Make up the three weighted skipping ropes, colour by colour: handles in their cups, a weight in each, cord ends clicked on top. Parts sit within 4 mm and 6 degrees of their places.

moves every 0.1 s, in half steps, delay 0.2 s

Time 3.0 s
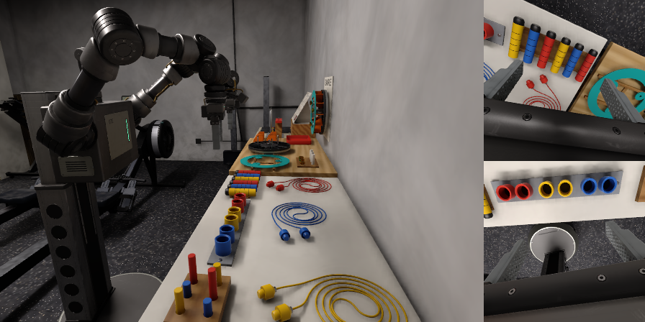C516 R483548462500600500501500400110e428473430 L488550574500600500499500600110e433476605

hold
R500496500 L500496500
R500488500e500488500 L500488500e500488500
R500476500e500476500 L500476500e500476500
R498466501e502464499 L500466500e501464502
R498456501e500458500 L498456501e500458500
R498446501e498452504 L498446501e498452497
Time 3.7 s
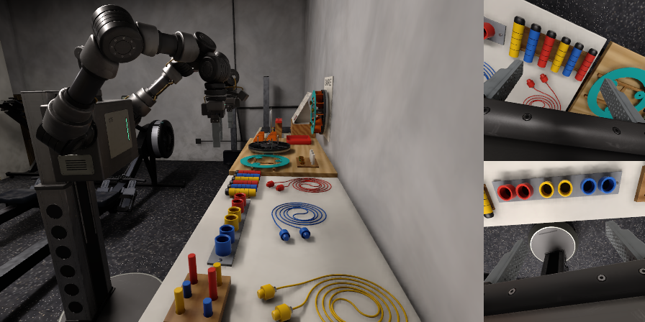C516 R483544462500600500501500400110e428469430 L489547574500600500499500600110e433472605

R500442500e496450505 L500442500e497450495
R500450500e499452503 L499450498e498452497
R499456498e500454500 L499454498e500454500
R500456500e502456499 L500456500e500456500
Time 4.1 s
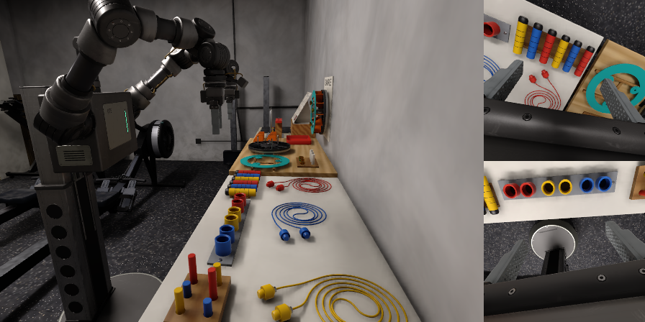C516 R483534462500600500501500400110e427459431 L488536574500600500499500600110e433462604

R500454500e500456500 L501454502e500456500
R500456500e500456500 L500458500e500456500
R500456500e500456500 L498456501e500456500
R500458500e502456499 L498458501e501456502
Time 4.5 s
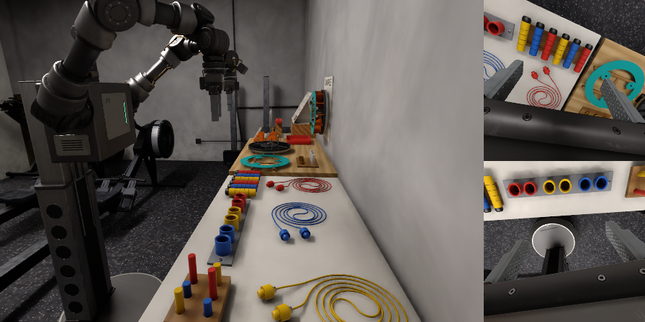C516 R483525462500600500501500400110e427450431 L489527574500600500499500600110e433453604

R500456500e502456499 L500456500e501456502
R500456500e499456498 L500456500e500456500
R500454500e500456500 L500454500e500456500
R500456500e500456500 L500456500e500456500
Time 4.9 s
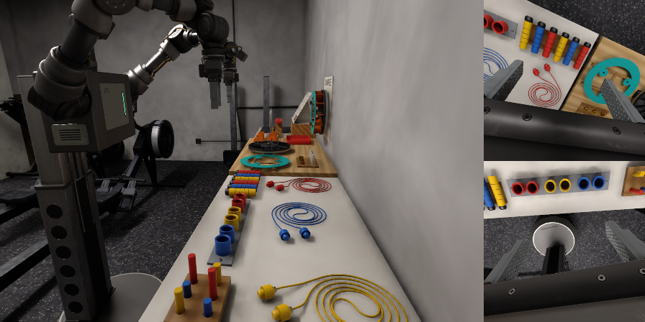C516 R483516462500600500501500400110e427441431 L488518574500600500499500600110e433444605

R498456501e500456500 L499456498e500456500
R498458501e500456500 L500458500e500456500
R500454500e500454500 L500454500e500454500
R499454498e500454500 L500454500e500454500
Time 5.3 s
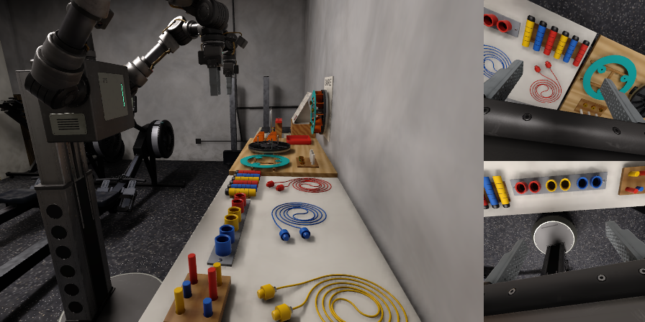C516 R483507462500600500501500400110e427432431 L488510573500600500499500600110e433435604

R499460498e501458497 L498460501e502458503
R500470500e503462494 L498470501e504462507
R500482500e504476495 L500482500e503476505
hold
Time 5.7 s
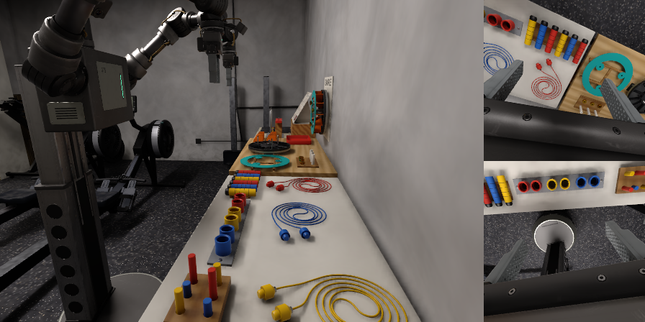C516 R483499462500600500501500400110e428424430 L488501574500600500499500600110e433427605

hold
L500498500
hold
hold
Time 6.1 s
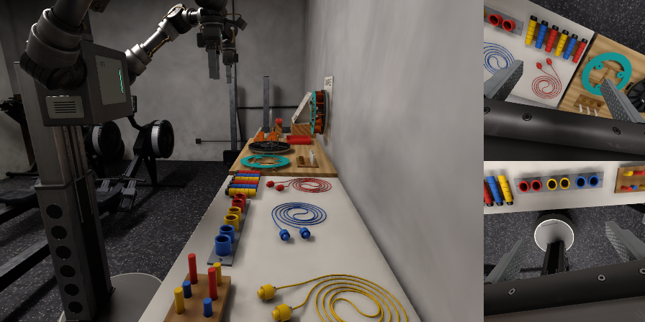C516 R483498462500600500501500400110e428423430 L489500574500600500499500600110e433425605

hold
B500500495
B500500484
B500500469
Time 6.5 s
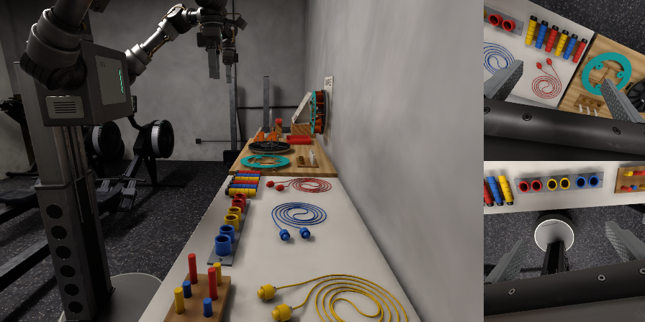C516 R482497462500600500501500400110e427422430 L488500574500600500499500600110e433425605

L501498493 B500500456
R498500492 B500500444
B500500435
R497500495 B500500428
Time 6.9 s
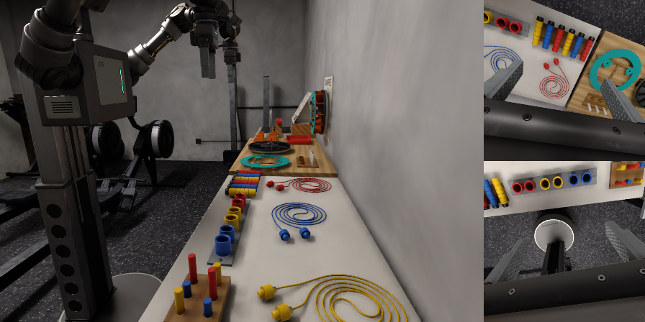C516 R476497450500600500492500400110e416422421 L493500560500600500508500600110e442425594

L499500498 B500500423
B500500420
R498498501 B500500421
B500500423
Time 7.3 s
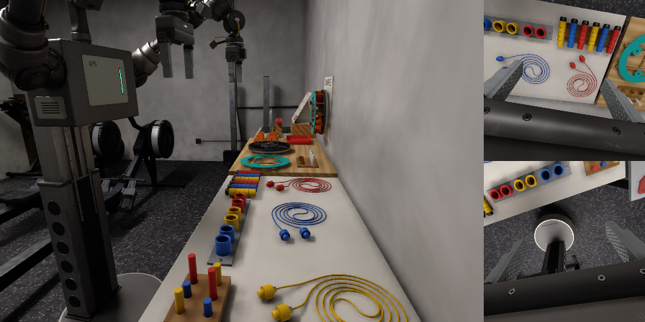C516 R458497423500600500471500404110e392423408 L497500528500600500529500596110e455426572

B500500429
B500500437
L500498504 B500500447
B500500458
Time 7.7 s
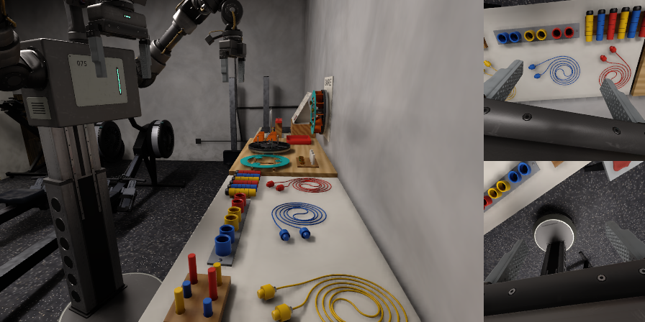C516 R434497402500600500451500413110e368422401 L494500495500600500549500587110e463426548

R503498505 B500500472
L501500506 B500500486
R505500504 B504500496
L503500505 B513500500
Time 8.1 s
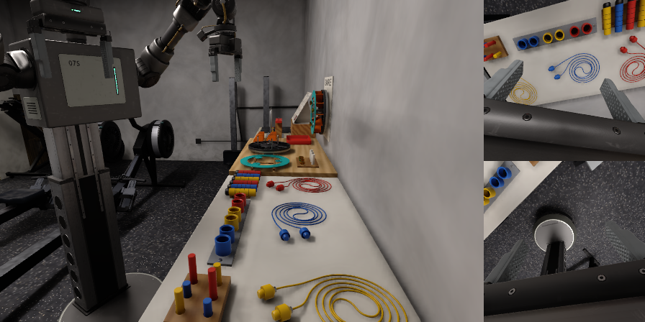C516 R420497393500600500442500418110e357422400 L490499480500600500558500582110e464425538

B526500500
B538500500
B549500500
B557500500
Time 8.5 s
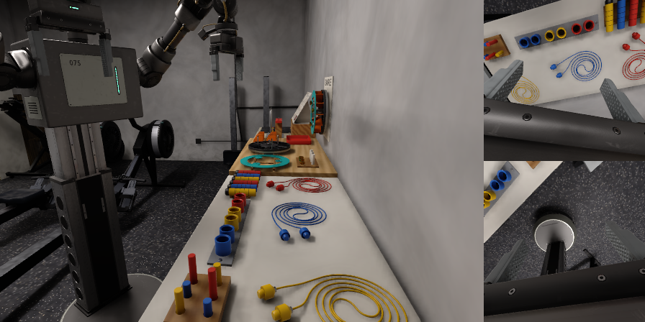C516 R424496390500600499442500419110e364422394 L495499477501600500558500581110e472425533

B562500499
R501498502 B564500499
B563500499
B561500499
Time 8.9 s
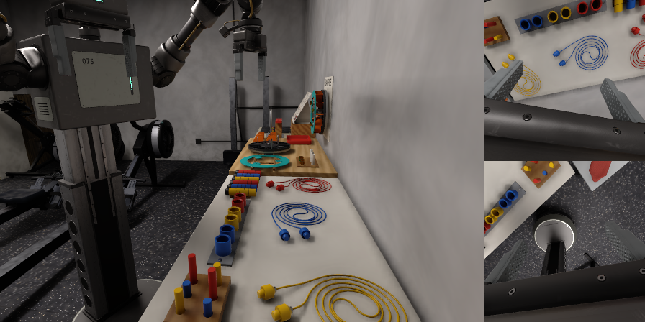C516 R445498375500600500442500419110e384423380 L515500462500600500558500581110e492425518

B555500499
B546500499
B536500499
B525500500
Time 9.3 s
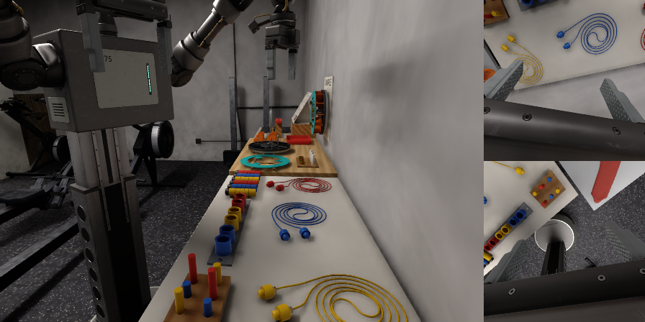C516 R464498361500600500442500419110e402422367 L535500447500600500558500581110e510425505

B512500500
B503500506
B499500517
B499500533
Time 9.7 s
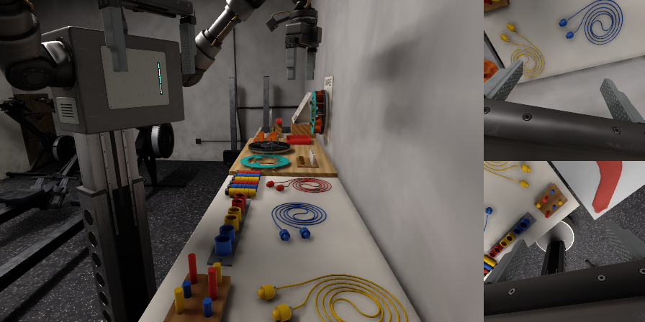C516 R472498356500600500441500419110e408422363 L542500442500600500558500581110e516425501

R505500504 L503502505 B500500547
B500500558
R509502504 L507504505 B500500568
B500500575
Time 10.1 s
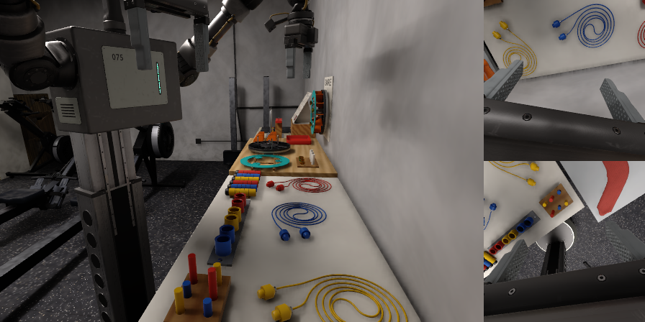C516 R483497364500600500450500414110e423423365 L544499457500600500550500587110e513425515

R498496504 L496496505 B500500578
B500500578
B500500577
B500500570
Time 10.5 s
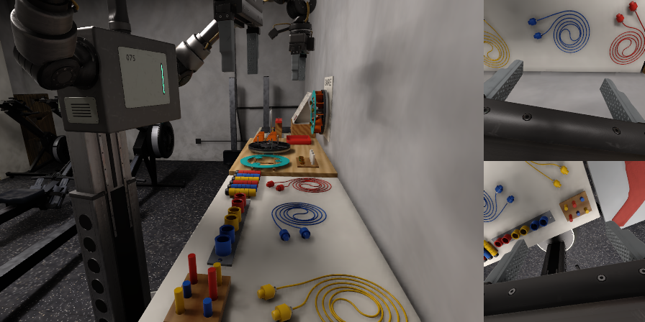C516 R508497386500600500469500405110e449423374 L548500490500600500531500595110e504425540

B500500562
B500500551
R495500496 B500500539
L498498497 B500500524
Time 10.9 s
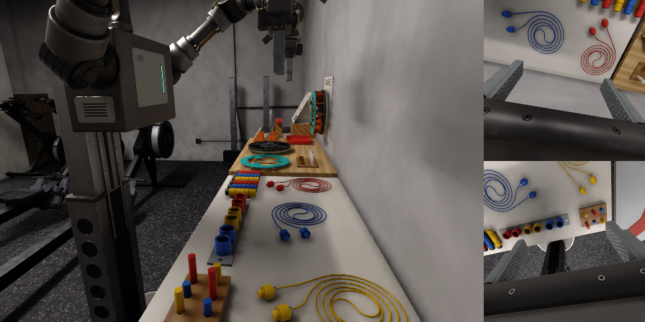C516 R526497409500600500488500401110e469423386 L545500519500600500512500599110e493425559

R497500495 L499498494
R499500494
hold
L501500497
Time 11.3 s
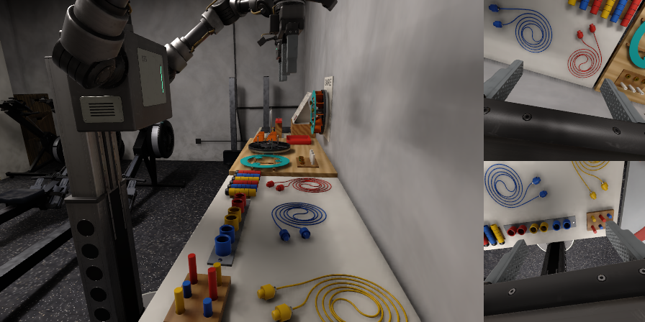C516 R529497417500600500494500400110e473423389 L542500528500600500506500600110e489425563

hold
hold
hold
hold
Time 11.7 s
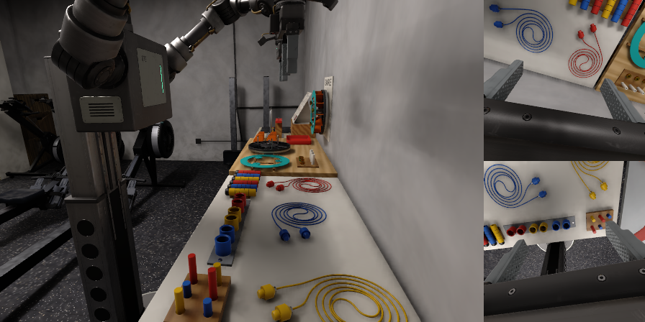C516 R529497416500600500494500400110e472423388 L543500527500600500506500600110e490425562

hold
R489512488 L494512501500516500500
R478528478 L486528508499536498500
R466552464500502500500 L480552514498560497500
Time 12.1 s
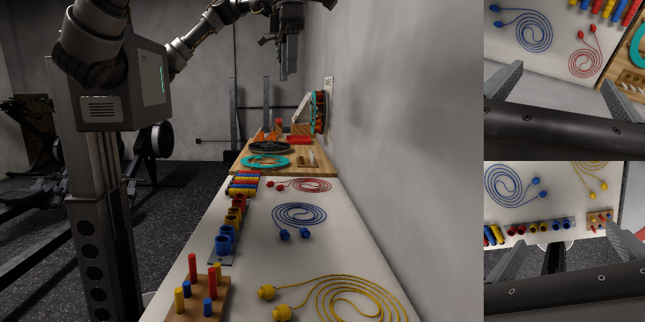C516 R529497416500600500494500400110e472423387 L543500527500600500506500600110e490426563

R458574455500504500500 L477572516500576496500
R451596445e485548417 L472592516498586497500
R450606444500502500460e484554419 L471598514498588497460e516546560
R448612440500502500460e485562421 L470604517495588496460e519554558
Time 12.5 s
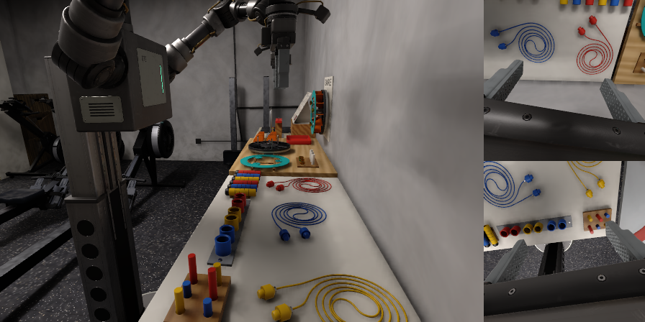C516 R522509409500600500493500400110e470430373 L539511530502600499548500588110e491430573

R447614443500504500460e489582416 L470606517495588496460e522562554
R448614445500504500460 L469606518495588498500e522568547
R448614445500502500460 L469604515495586498460e523570540
R448614445500502500460e479590434 L470604517496586500462e522578538
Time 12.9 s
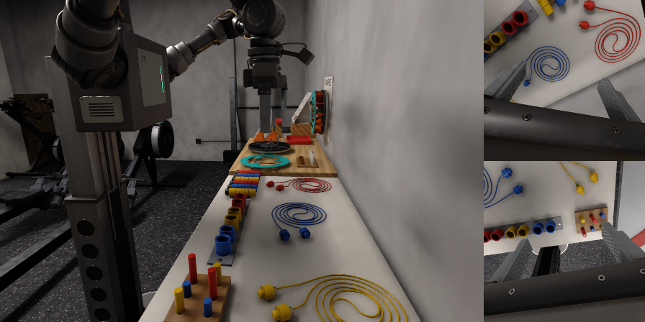C516 R511532397500600500491500400084e467445357 L533532533503600495590500544087e495442583

R448614445500502500470e474598434 L470606517496588500500
R448616445500504500500e470606439 L469606518496588500500e520584528
R451614445e464596449 L469604515496588500500e519582521
R449616446500504500500e457598453 L468606516496588500500e518584515
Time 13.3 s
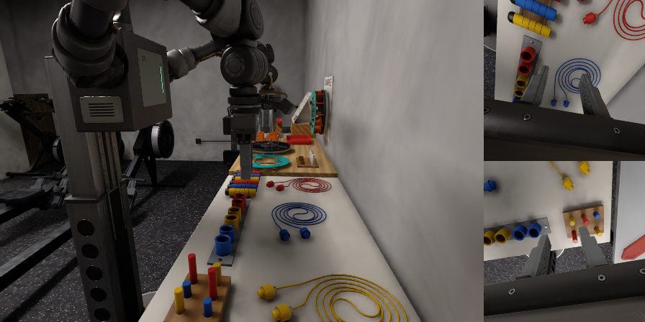C516 R501555386500600500489500401033e462463345 L527553536498600491599501485042e500457590

R452614447e453592458 L470606517495588503500e516580507
R452616447500502500500e450590469 L469604518497588502500e515582503
R452616449500502500500 L470606520497588502500e513586495
R458606455e460566482 L470606517498588504500e514584488
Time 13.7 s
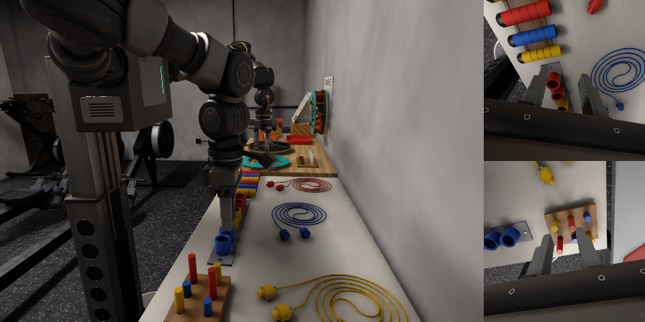C516 R491578376500600500487500401033e453482336 L521575540491599491573500431042e503474591

R466590464500502500500e467556487 L473606518498588504500e512584481
R477566476500502500500 L477596516498582504500e511574475
R488544486 L481580515499572503500e506564478
R494522494 L488556511501554502500e504548482
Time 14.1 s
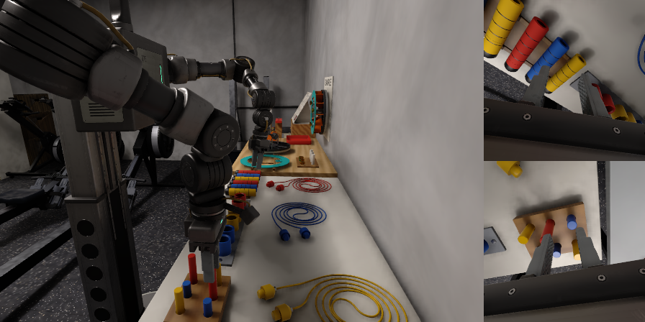C516 R483598367499600500486500401033e447494334 L515596543485599497520500402042e505490588

L492538507501536502500
L497518502500518500500
hold
hold
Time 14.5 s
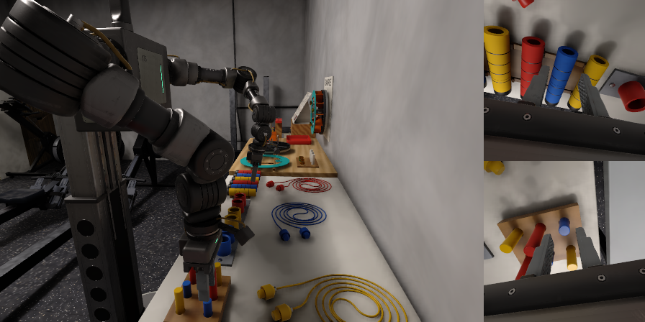C516 R482603366500600500485500401033e447495334 L513607545483598503486500401042e506498585

hold
L500524500
L500546500
L497556499
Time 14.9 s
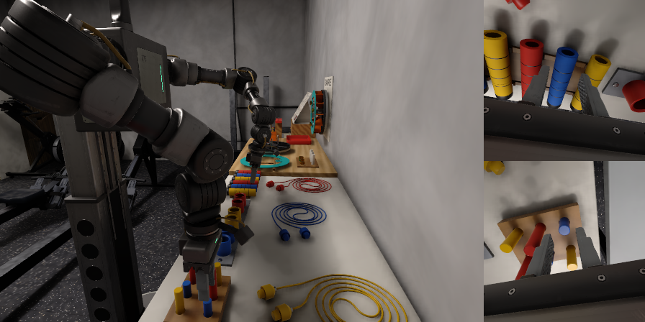C516 R482603366500600500485500401033e447495334 L513607545483599503485500401042e506498584

L500546500500500500495
L500528500
L498510501500500500495
L500500500499500498495
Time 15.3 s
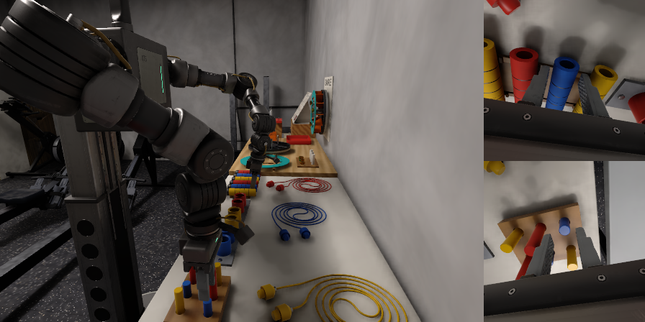C516 R482603366500600500485500401033e447495334 L512617545482598503485500401037e506506582

L500500500499500498495
hold
L500498500500500500495e497506506
L500484500500500500495e495502515
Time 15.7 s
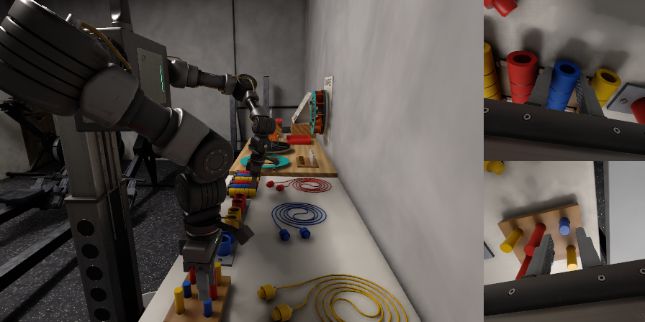C516 R482603366500600500485500401033e447495334 L512618545483599503485500401033e506506582

L499466498499502498504e492494523
L498442480492506493500e493474529
L495426459486512487500
L489420428475520477500
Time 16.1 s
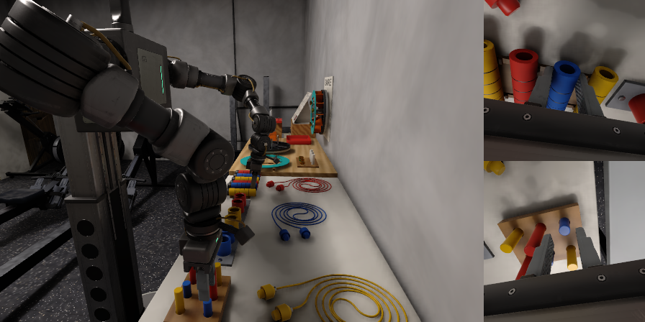C516 R482602366500600500485500401033e447495334 L512614544484599502485499401032e504504586

L483424401469526469500
L479434383465530467500
L480442376465530467500
L479448369462532466500e504510486
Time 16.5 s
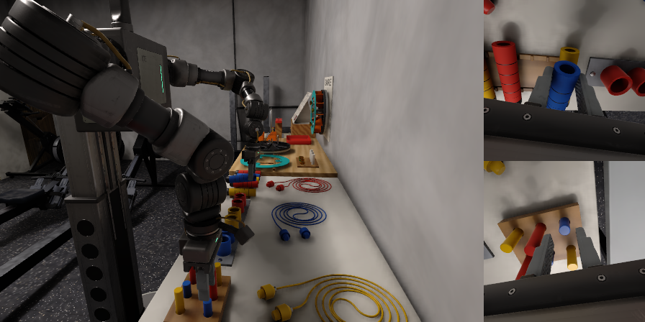C516 R482603366500600500485500401033e447495334 L510598529500599486469487406032e503498591

L476452369462530466500
L475456367462530466500
L472458366464530465500
L473462363463532463500
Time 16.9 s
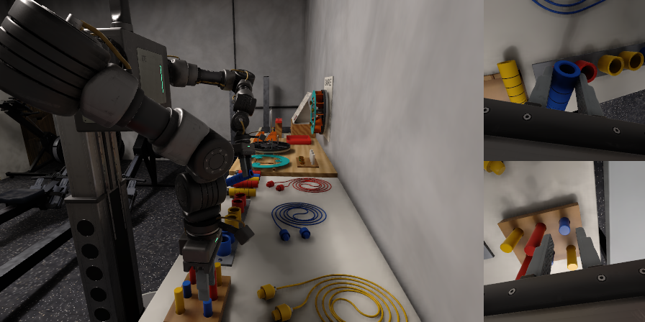C516 R482603366500600500485500401033e447495334 L505588503517590460446475420032e504502587

L472464366463530463500e489584472
L471468364462530466500e479598468
L470468365462530466500e474602462
L469472364461532464500e466608453
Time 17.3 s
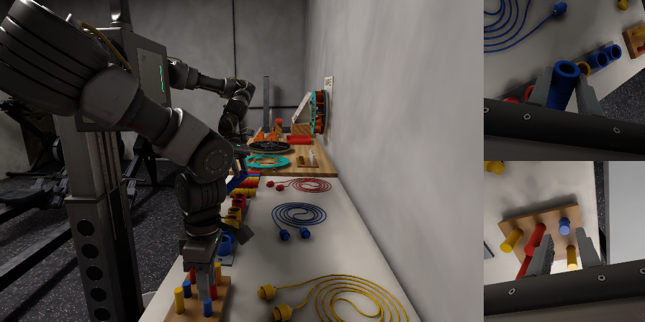C516 R482603366500600500485500401033e447495334 L500581480525575439427473438032e504513582

L470476365463532463500e465602442
L470480365463530463500e464592428
L467484369462530466500e467578418
L467494381465528467500e470566418
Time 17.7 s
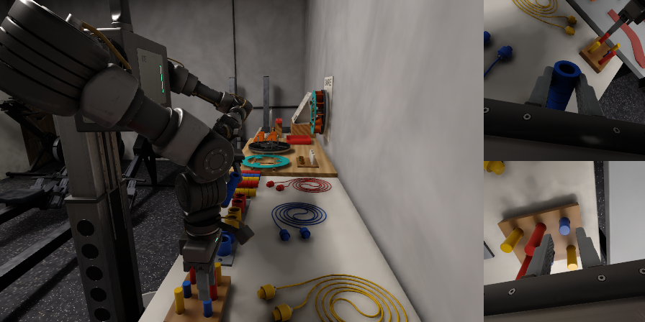C516 R482602366500600500485500401033e447495334 L493575450523548415408481464032e497536569

L472504403469524469500e473550428
L480514433475520477500e476536445
L490518462484514484500
L494516485
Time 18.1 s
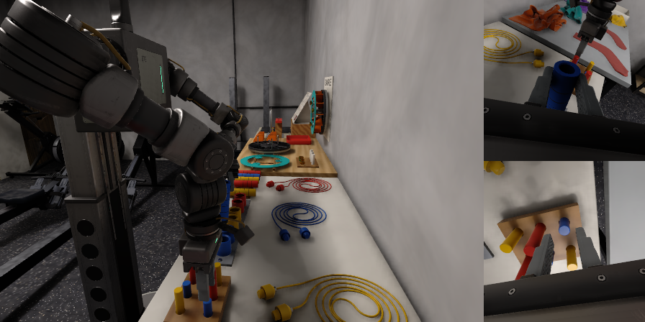C516 R482603366500600500485500401033e447495334 L487573427514523404401496484032e492547554

hold
hold
L500502500
hold
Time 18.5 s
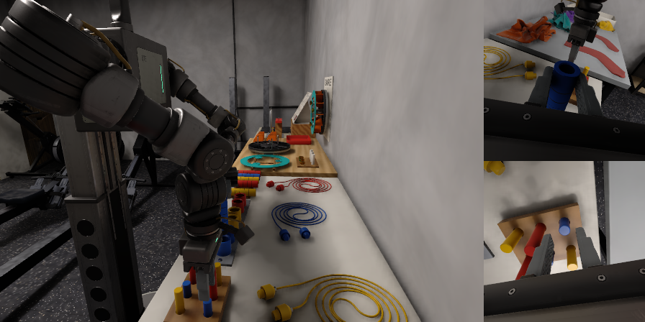C516 R482603366500600500485500401033e447495334 L486576424511518402401500489032e490548552

L500504500
L499512503
L499522503
L499530503
L498534501
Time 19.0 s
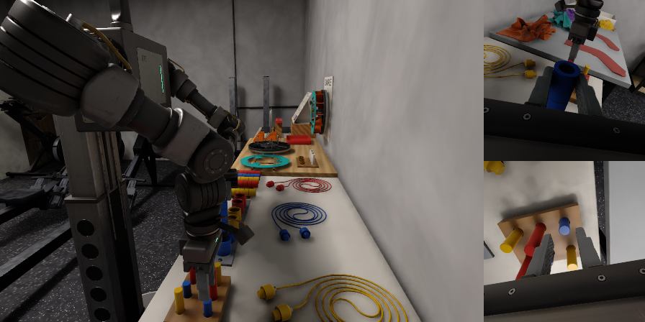C516 R482603366500600500485500401033e447495334 L486578424511518402401500489032e489549552

L500536500
L500536500
L500534500
L498532501
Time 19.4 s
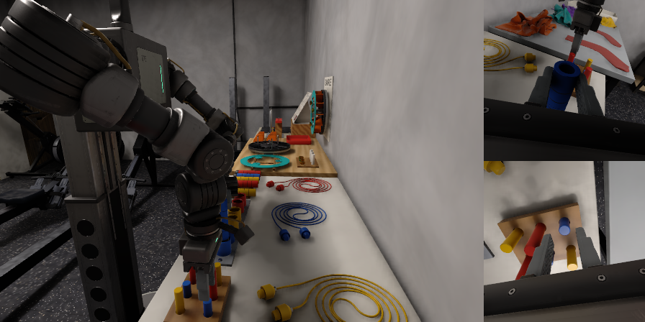C516 R482603366500600500485500401033e447495334 L486585424511518402401500489032e486552552

L498526501
L500516500
L500508500
hold
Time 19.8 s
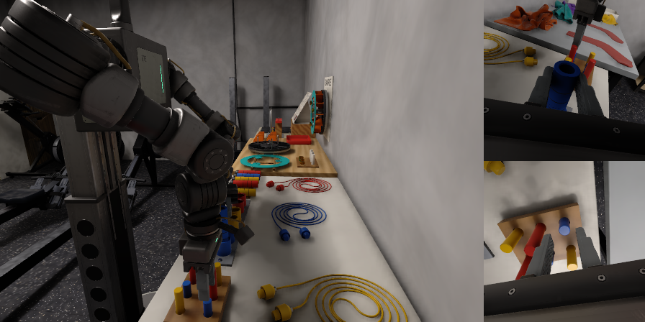C516 R482603366500600500485500401033e447495334 L486590424511518402401500489032e484555551

L501500502
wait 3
L500500500500500500510
hold
hold
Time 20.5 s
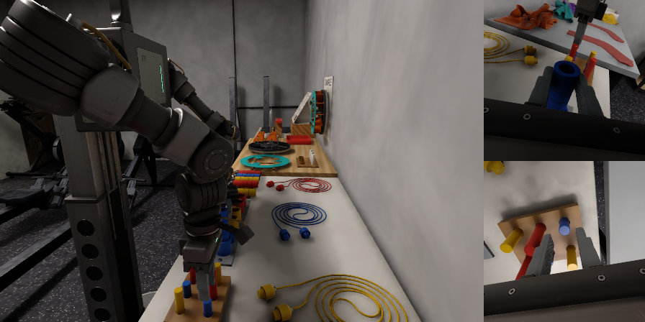C516 R482603366500600500485500401033e447495334 L486591424511518402401500489032e484555551

hold
L498492513
L495480535
L499470563503498505500
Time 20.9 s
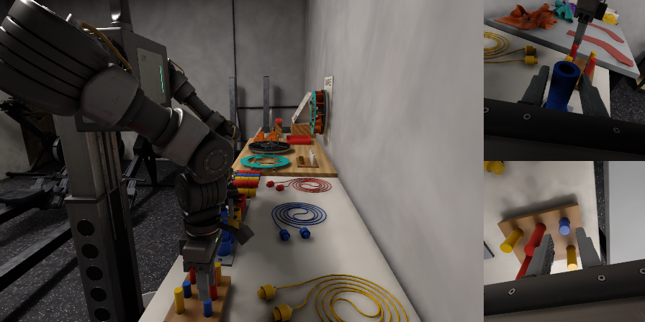C516 R482603366500600500485500401033e447495334 L486590425511518402401500489042e484554551

L506468584509492511500
L518476605517484518500e520460597
L525490624525478525500
L531500636530476529500
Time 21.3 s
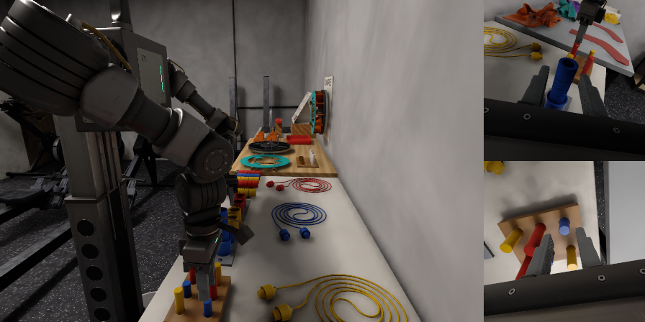C516 R482603366500600500485500401033e447495334 L487585441515525404402494483042e487549567

L534508644531474531500
L534514644531474531500e509422601
L534516644534472531500
L536518648534472531500
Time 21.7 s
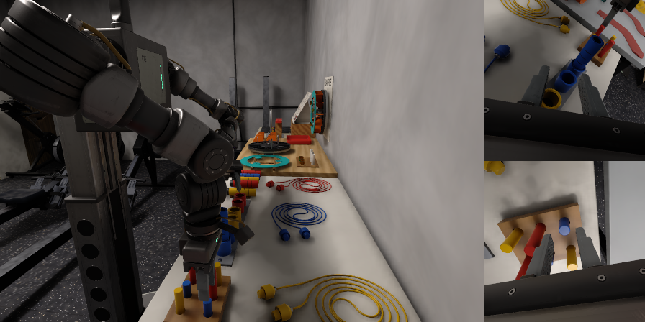C516 R482603366500600500485500401033e447495334 L494586468523547415409480464042e489537589

L536522648535472533500
L534524649533472534500e502404564
L533522647532472532500e500404553
L532526650535472533500
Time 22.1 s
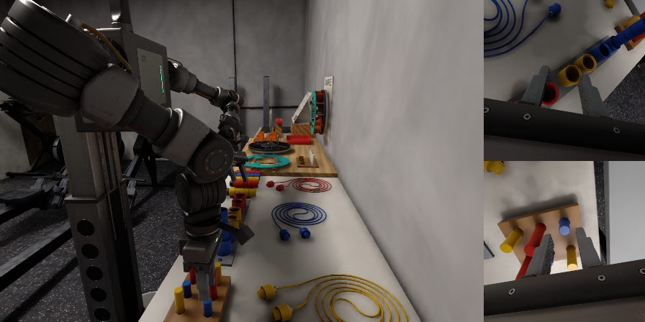C516 R482603366500600500485500401033e447495334 L500589494526568431421473445042e489523601

L531526648535474533500
L532526650535472533500
L532526650535472533500
L530528651535472533500e498452513
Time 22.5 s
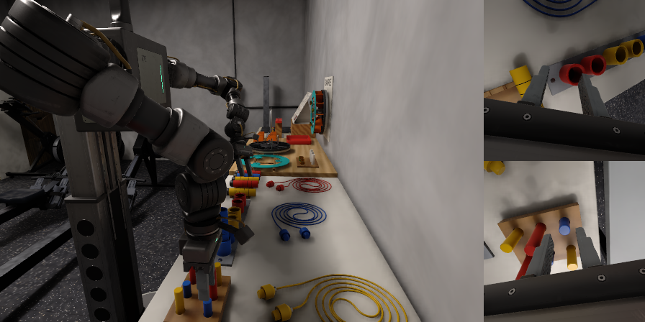C516 R482603366500600500485500401033e447495334 L507594527519587455442473423042e487504613

L529528649535472533500e503460505
L529528649535472533500e506470499
L529530649535472533500e514484488
L527530637534474531500e523492475
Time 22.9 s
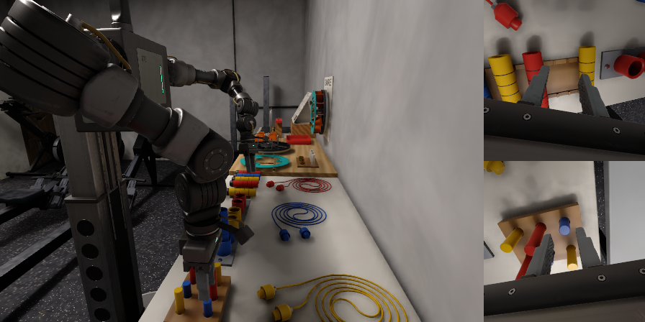C516 R482603366500600500485500401033e447495334 L513599556505598479463482409042e487496616

L524530622530474529500e531498466
L518526593525478523500e528508468
L511524563519486517500
L505518534513492511500
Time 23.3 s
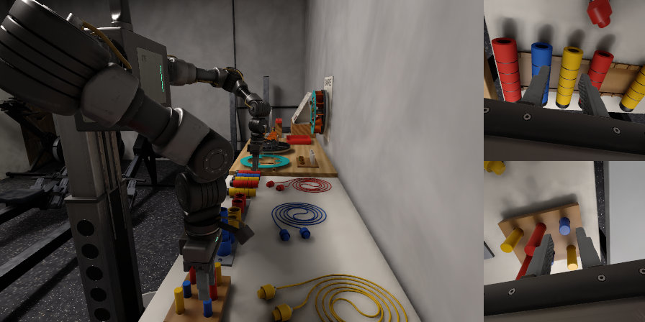C516 R482603366500600500485500401033e447495334 L518605580488599497482495402042e491495611

L503508514
hold
hold
hold
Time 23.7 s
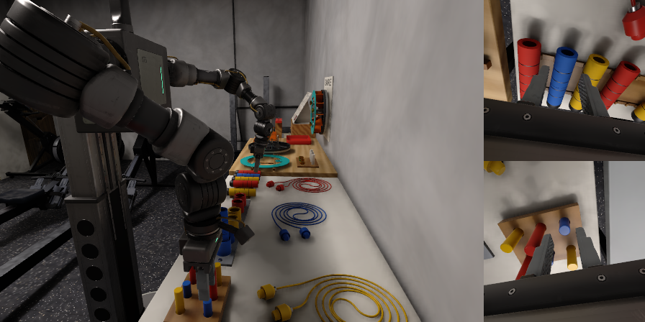C516 R482603366500600500485500401033e447495334 L518607584483598502485500401042e493497608

L500524500
L500548500
L498556501
L500546500500500500495
L500526500
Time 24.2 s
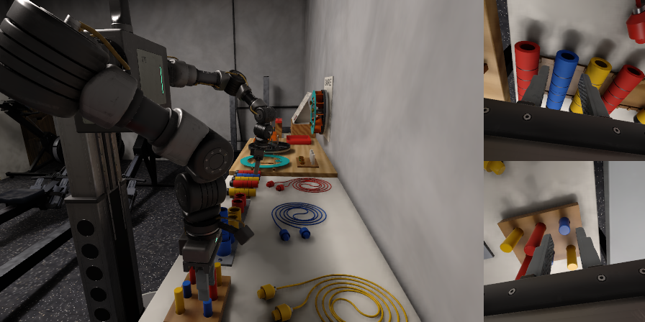C516 R482603366500600500485500401033e447495334 L518613584483598503485500401042e494502606

L500510500499500498495
L500500500499502498495
hold
L498500501500500500495
